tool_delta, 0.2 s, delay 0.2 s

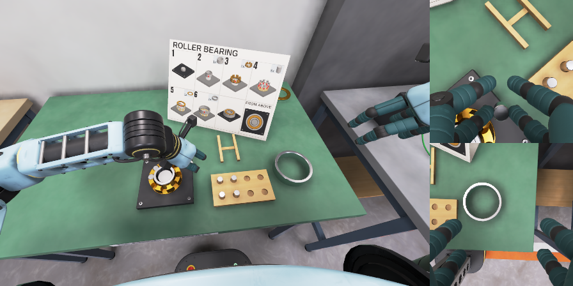R 332 258 228, -5 95 30, 99 0 16, 78, tips 19 -48 131, 19 47 131, -19 47 131, -19 -47 131. L -66 431 266, 25 90 35, 81 -1 -58, 10, tips 18 13 131, 19 -13 131, -19 -15 132, -19 15 133. Base. Camera 538, 0 80 60, 100 0 0

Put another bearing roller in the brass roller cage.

R500499500500500500501i500500500m500500500r500500500 L475441512505499492501t500501500i500500500m500506498r500494497 B500500500
